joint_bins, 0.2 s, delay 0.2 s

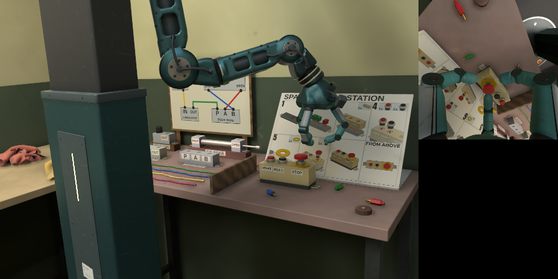R joints 40 -1 104 -8 -66 -163, 352 -234 131, 2 4 -100, -58 81 2, 43, tips 0 -30 136, 26 15 136, -26 15 136. Torso joints 789. Base. Camera -522 -747 366, 68 70 -21, 71 -71 -6

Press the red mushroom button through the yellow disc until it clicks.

done
